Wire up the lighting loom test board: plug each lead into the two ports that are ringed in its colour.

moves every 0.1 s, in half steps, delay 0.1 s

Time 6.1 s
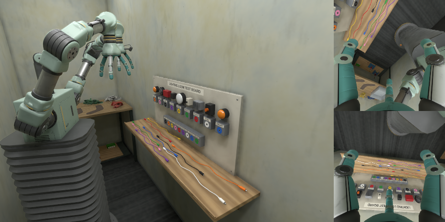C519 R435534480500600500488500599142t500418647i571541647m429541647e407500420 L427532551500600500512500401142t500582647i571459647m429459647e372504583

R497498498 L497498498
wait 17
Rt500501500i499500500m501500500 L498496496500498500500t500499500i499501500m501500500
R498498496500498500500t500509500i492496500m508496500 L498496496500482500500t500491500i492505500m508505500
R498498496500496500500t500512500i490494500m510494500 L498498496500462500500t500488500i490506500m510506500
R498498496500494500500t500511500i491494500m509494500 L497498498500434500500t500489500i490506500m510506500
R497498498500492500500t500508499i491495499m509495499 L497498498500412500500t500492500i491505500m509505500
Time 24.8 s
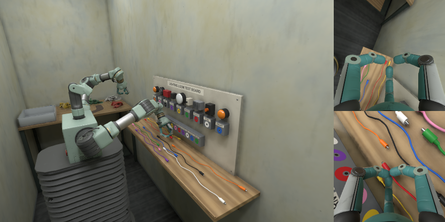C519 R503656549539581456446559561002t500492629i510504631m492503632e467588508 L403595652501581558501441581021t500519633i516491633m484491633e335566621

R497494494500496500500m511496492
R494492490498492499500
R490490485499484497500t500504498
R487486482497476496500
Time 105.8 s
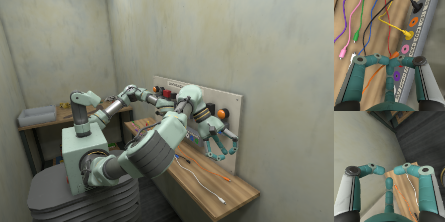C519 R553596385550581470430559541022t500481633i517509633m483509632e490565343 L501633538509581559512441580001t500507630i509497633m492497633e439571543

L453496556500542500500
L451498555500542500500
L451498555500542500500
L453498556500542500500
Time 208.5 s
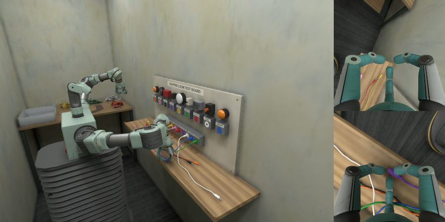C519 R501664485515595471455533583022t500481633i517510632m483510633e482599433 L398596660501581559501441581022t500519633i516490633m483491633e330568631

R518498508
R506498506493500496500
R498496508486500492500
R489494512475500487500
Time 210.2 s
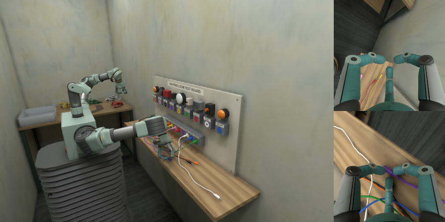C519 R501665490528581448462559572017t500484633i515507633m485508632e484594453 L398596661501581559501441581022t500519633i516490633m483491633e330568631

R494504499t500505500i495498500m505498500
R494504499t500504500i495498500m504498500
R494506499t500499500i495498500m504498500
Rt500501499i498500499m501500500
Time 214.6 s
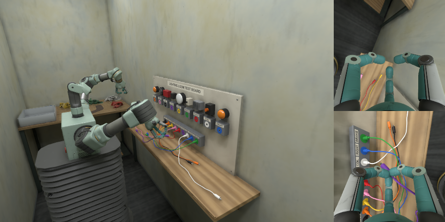C519 R496633507568574498426568502001t500493630i509503633m491504632e474573442 L398596661501581559501441581022t500519633i516490633m483491633e330568631

R535508549501458494500
R534512546500458496500
R535518544502458496500
R537522541503458495500
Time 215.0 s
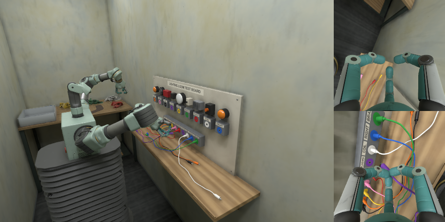C519 R502635517568572516430570483001t500493630i509503633m491504632e477578440 L398596661501581559501441581022t500519633i516490633m483491633e330568631

R542524537503462495500
R544522531502468496500
R542516528502476496500
R536510522501482498500
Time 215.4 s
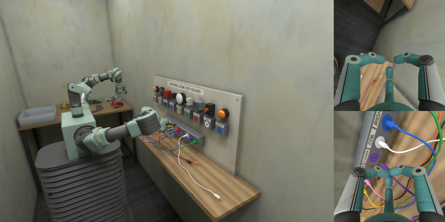C519 R510639524565570530437571470001t500493630i509503633m491504632e479586437 L398596660501581559501441581022t500519633i516490633m483491633e330568631

R525506513
R515502506
R508500502
R504498502503500499500
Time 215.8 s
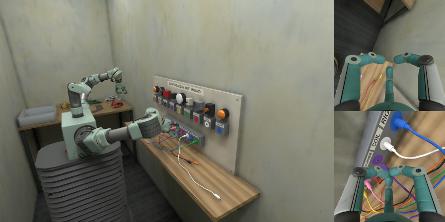C519 R514640526563570533438572467001t500493630i509503633m491504632e480588437 L398596660501581559501441581022t500519633i516490633m483491633e330568631

hold
hold
R499498497
hold
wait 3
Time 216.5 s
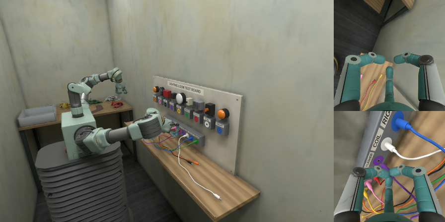C519 R514640526564569534439572468001t500493629i509503633m491504632e480589437 L398596660501581559501441581022t500519633i516490633m483491633e330568631

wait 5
R509498505498498504500
R518498510496498507500
R517502514
R511506513
R503508511
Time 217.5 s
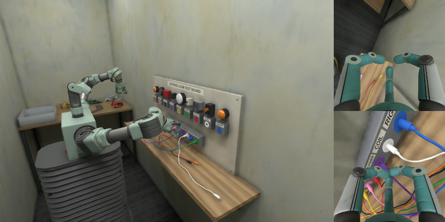C519 R517641528561572533437570466001t500493629i509503633m491504632e481589439 L398596660501581559501441581022t500519633i516490633m483491633e330568631

R502508508e503500515
R503504506
R504500505
R508494502
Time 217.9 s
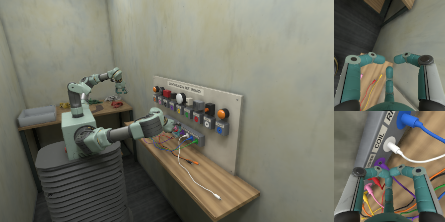C519 R517643530561572533437569466001t500493629i509503633m491504632e481589441 L398596660501581559501441581022t500519633i516490633m483491633e330568631

R509492500
hold
Ri488495491m512494491
R504496500m512494492
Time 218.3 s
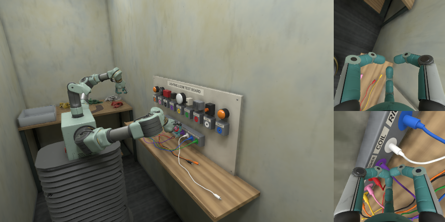C519 R518642530561572533437569466001t500494629i509504633m491504632e481589441 L398596660501581559501441581022t500519633i516490633m483491633e330568631

hold
hold
hold
hold
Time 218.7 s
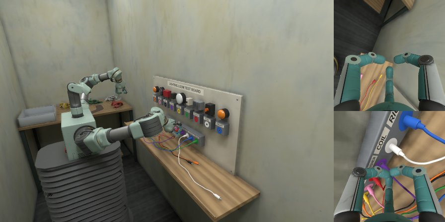C519 R518642530561572533437569466001t500494629i509504633m491504633e481589441 L398596660501581559501441581022t500519633i516490633m483491633e330568631

Rt500504498
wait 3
R508496502m512494491
R515496506
R522494510
R526494512
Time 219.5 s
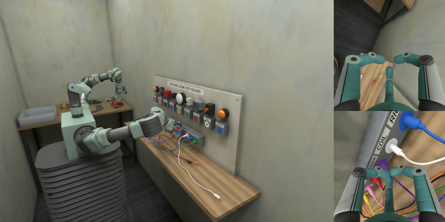C519 R519642530561572533437569466001t500494629i509504633m491505633e481589442 L397596660501581559501441581022t500519633i516490633m483491633e330568631

R521496512
R518496508
R506498501t500502499
R497500494
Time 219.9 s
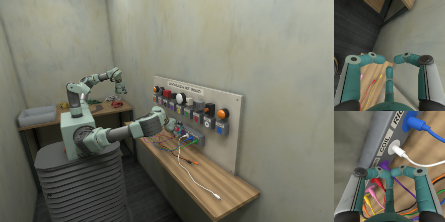C519 R520642531561572533436569466002t500496629i509506632m491506632e481589443 L397595660501581559501441581022t500519633i516490633m483491633e330568631

R495500493
R496500495
hold
hold
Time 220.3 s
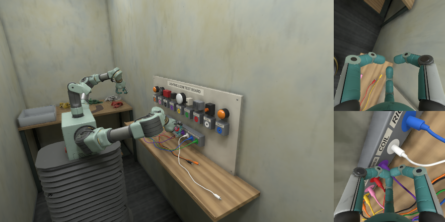C519 R519642531561572533437570466001t500494629i509504633m491505633e481589442 L398596661501581559501441581022t500519633i516490633m483491633e330568631

hold
L502504492500498500500
Rt500500499i492497494m507496494 L508512486500496500500
R497498496t500493502i501502498m499501498 L516528475500494500500
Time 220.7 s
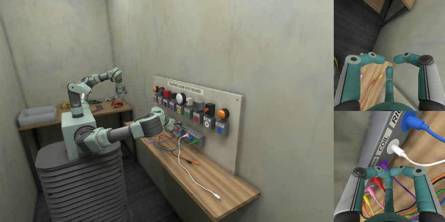C519 R519642531561572533437570466001t500494630i509504633m491504633e481589442 L398596660501581558500442581022t500519633i516490633m483491633e330568631

R496498495t500488503i507505499m493505499 L522542464500492500500
R492494493t500487503i508507500m492506500 L531560451500488500500
R485490490t500489503m492506501 L538572443500484500500
R478480486t500496501i503502501m496503501 L544578437500482500500
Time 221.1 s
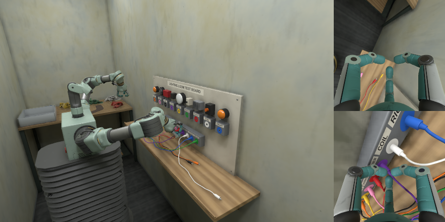C519 R518642530561572533437570466018t500482632i515508632m485508632e481589441 L402605654497581559496441581022t500519633i516490633m483491633e337569633

R472470480t500500501 L545580435500482500500
R468458471500504500500t500502500 L544582433500482500500
R468448462499510502500m501500500 L543582435500484500500
R473440449499518502500 L543582435500484500500e597518498
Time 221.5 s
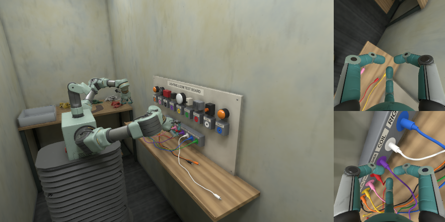C519 R514637527562572533436570467023t500481633i516509633m483510632e479585437 L411620643490581558487441580022t500519633i516490633m483491633e352572634

R481438439498524504500 L543582435498482499500e600522493
R492436427498532504500 L543584435498482499500
R498440421499536506500 L543584435498482499500
R503442415499538506500 L544582437500484500500
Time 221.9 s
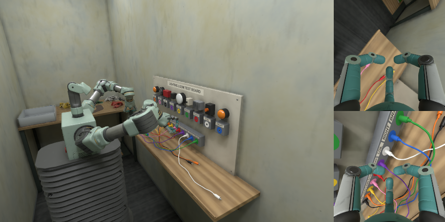C519 R511626515564573522431568477022t500481633i516509633m484510632e474578431 L418635631484581557478441578022t500519633i516490633m483491633e370576632

R504446413499540506500e469464469 L543578439500486500500e597540478
R504450409497540505500 L537570445500488500500e583536477
R504452406498542504500 L530558453498490499500
R505456404500540504500 L520542468
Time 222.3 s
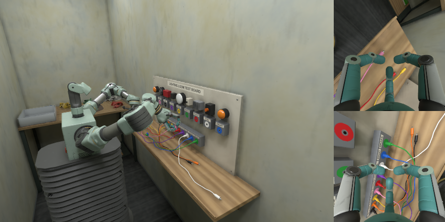C519 R512617499565576506425565494022t500481633i516509633m484510632e468572425 L426649621479581555472441575022t500519633i516490633m483491633e385583629

R505456404500540504500 L513526480
R505456404499540506500 L506512489501500498500
R505456404499542506500 L501504494
R504456406502542505500
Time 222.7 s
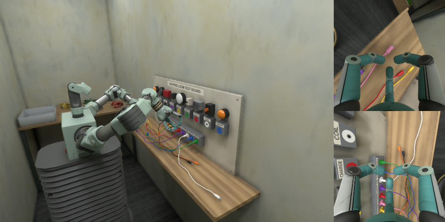C519 R514610482562578490423563513022t500481633i516509633m484510632e462569418 L428654617478581555470441575022t500519633i516490633m483491633e389586628

R504454406502540505500
R505452407500538504500
R505452407500534504500e476490478
R504456418501528503500e480496478
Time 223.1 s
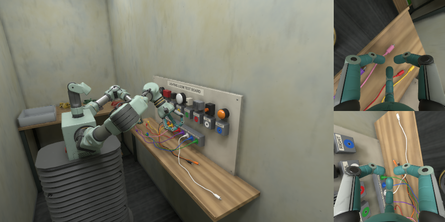C519 R515602464555580477426560532022t500481633i516509633m484510632e457567412 L428654616478581555470441575022t500519633i516490633m483491633e389586628

R502462430501520503500
R501472448499514502500
R500478466
R498488483498504499500
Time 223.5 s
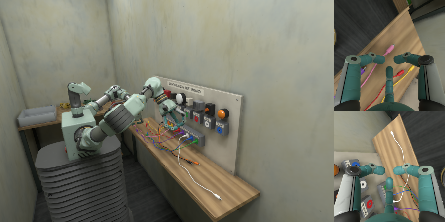C519 R515597452550581471430558541022t500481633i516509633m484510632e454566409 L428654616478581555470441575022t500519633i516490633m483491633e389586628

hold
R497496501
hold
hold
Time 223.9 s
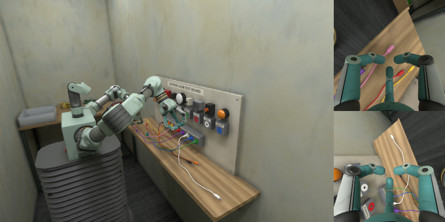C519 R516596451550581470430559541022t500481633i516509633m484510632e453566409 L428654617478581555470441575022t500519633i516490633m483491633e389586628

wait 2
R495496502 L496498503
R494496503
L496500503
R496496503
hold
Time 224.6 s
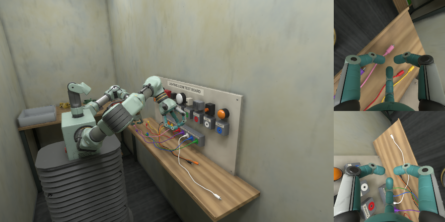C519 R515595451550581470430559541022t500481633i516509633m484510632e453566409 L428654617478581555470441575022t500519633i516490633m483491633e389586628

L497498501
hold
L495502504500496500500
L492512511500492500500
L487524520500486500500
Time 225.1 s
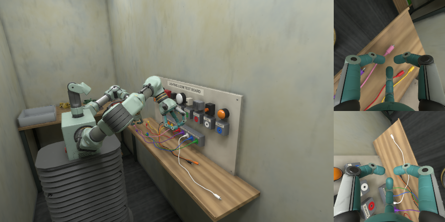C519 R515595451550581470430559541022t500481633i516509633m484510632e453566409 L428655617477581554469441574022t500519633i516490633m483491633e389587628

L485536528500484500500
L485540528500484500500
L488538521
L491530513
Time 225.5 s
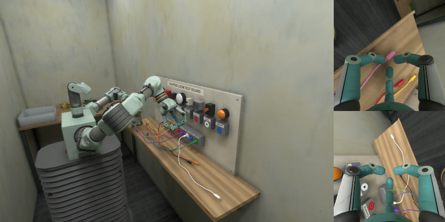C519 R515595451550581470430559541022t500481633i516509633m484510632e453566409 L426662622472581552462441571022t500519633i516490633m483491633e388592631

L494522506
L496512503
Li502499500
L496504500500500500500
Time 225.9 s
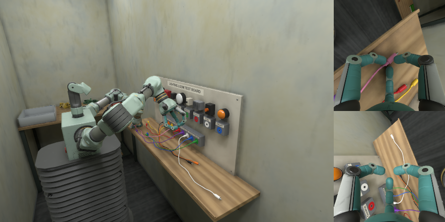C519 R515595451550581470430559541022t500481633i516509633m484510632e453566409 L425665623472581552462441571020t500519633i514493631m483492632e388594631

L495504502i503497501m500499500
hold
Li504496502
Lt500495500i497500502m504501501
hold
Lt500495499i497501501
